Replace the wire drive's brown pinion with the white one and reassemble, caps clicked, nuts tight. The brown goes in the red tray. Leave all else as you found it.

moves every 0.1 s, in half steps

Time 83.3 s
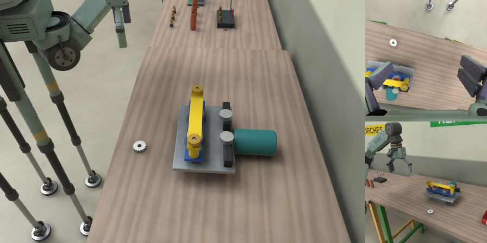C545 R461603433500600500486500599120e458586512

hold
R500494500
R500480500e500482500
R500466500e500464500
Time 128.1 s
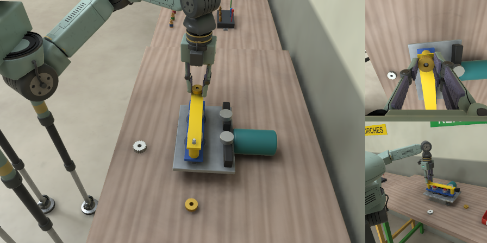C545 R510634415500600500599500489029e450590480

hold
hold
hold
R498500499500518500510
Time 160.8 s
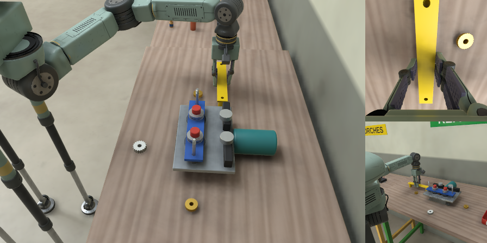C545 R534659457500600500400500508033e451613489

R500502500500500500515
R500500500
R500492500
R499478497
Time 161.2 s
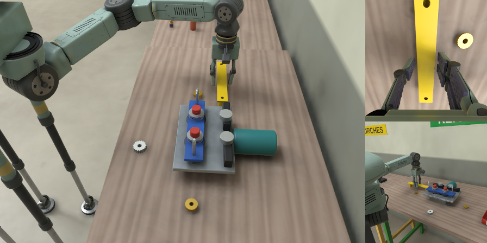C545 R533658457500600500400500508048e451613489

R497462492
R492448482
R485436463
R475430444500500500489
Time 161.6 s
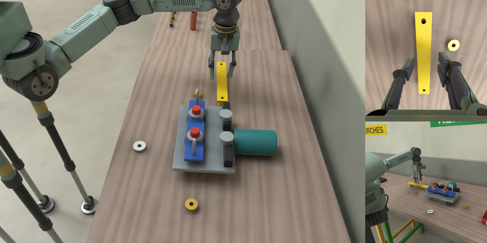C545 R531646451500600500400500508048e451607487

R468430431
R466434421
R462440413
R461446412
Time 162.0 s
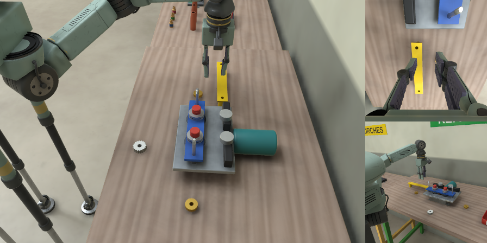C545 R523632433501600501400501508037e452599483

R459454410
R459460405
R458474403
R458492407
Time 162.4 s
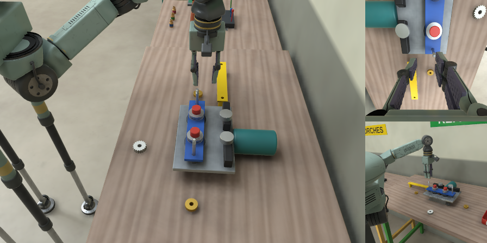C545 R514625413500600501400500508037e455593476

R467518423
R474540442
R484554465497500501500
R495556487
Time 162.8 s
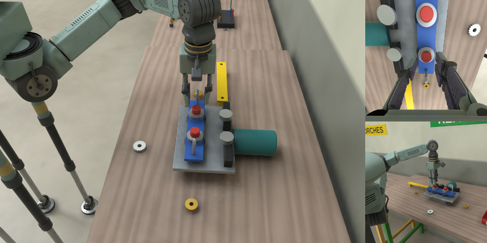C545 R509634402500600500400500508037e458594473

R499546497
R500532500
R500518500
R502508501500500500479
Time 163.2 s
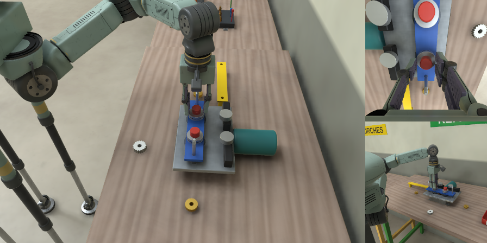C545 R509640402500600500400500508037e459598474

R500504500
R500502500
hold
hold
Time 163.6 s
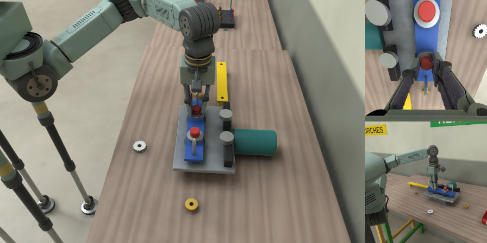C545 R509640402500600500400500508024e459598474

hold
hold
R500494500500500500490
R500488500
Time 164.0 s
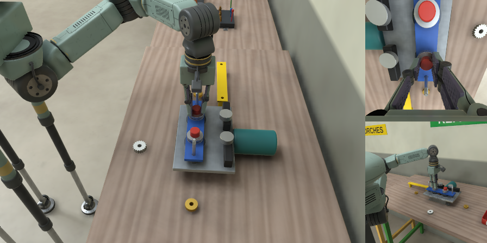C545 R509640402500600500400500508023e459598474

R500482500
R497482501
R497484501
R496484500
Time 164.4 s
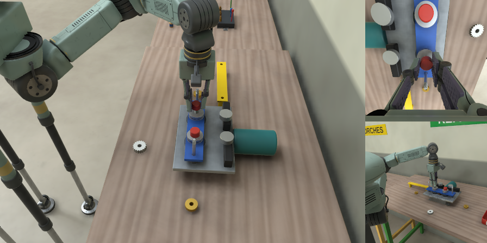C545 R509636402500600500400500508023e459596474

R488482502
R477480503
R459490505
R443506507
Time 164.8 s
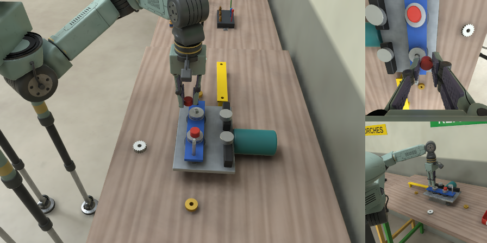C545 R502633403501600500400501508023e456594476

R432530509
R427552509
R433570509
R445578508
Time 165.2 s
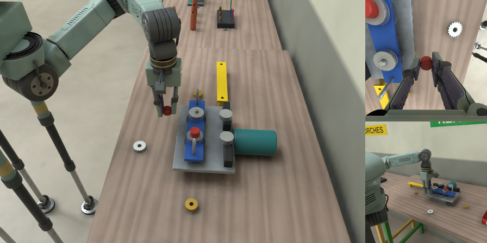C545 R487646404501600500400501508023e450598484

R459580505
R473572502
R482562501
R491550501
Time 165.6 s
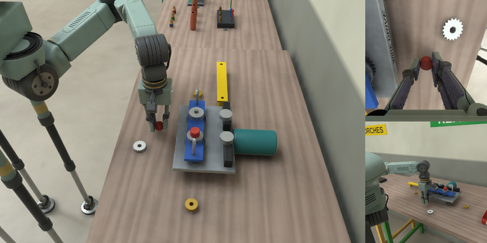C545 R482661405500600500400500508023e448605488

R496538500
R497526501
R499516502
R500510500
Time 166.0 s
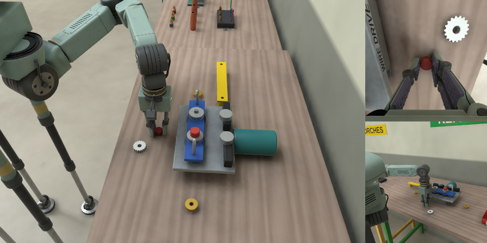C545 R481666405500600500400500508023e449608489

hold
hold
R500502500500500500514
R500500500
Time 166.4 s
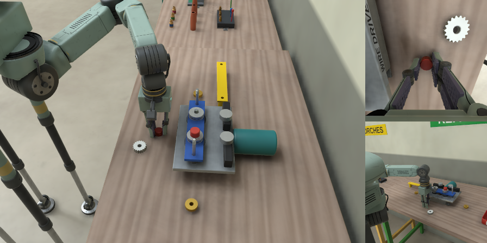C545 R481666405500600500400500508024e449608489

R500492500
R501478498
R503460497
R506446496
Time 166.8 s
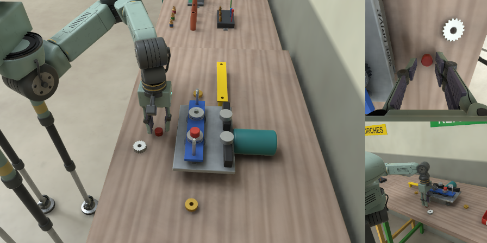C545 R482660405500600500400500508037e448606489

R514428488
R524416478
R539414464
R550418452
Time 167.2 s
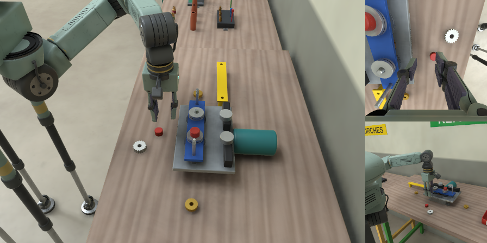C545 R488642399500600500400500508037e452597482

R559432442
R565446438
R566470439
R562492444
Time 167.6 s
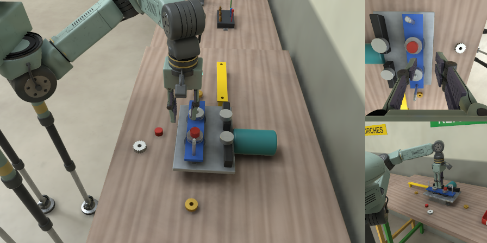C545 R502632386499600500400499508037e462591466

R546518456
R529536471
R514538488
R505530498
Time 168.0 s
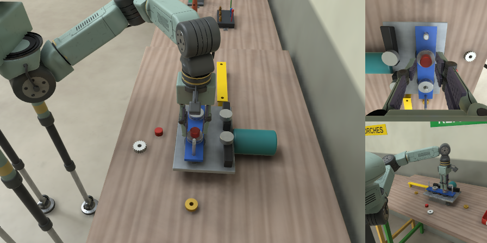C545 R507638380500600500400500508037e467593459

R502518501
R500510500500500500479
hold
R500502500
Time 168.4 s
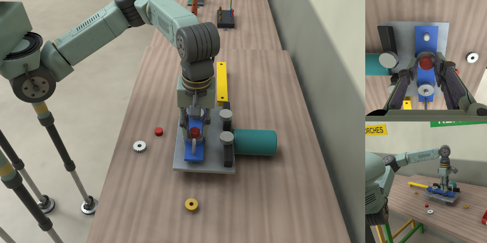C545 R508640380500600500400500508030e467595460

hold
hold
hold
hold
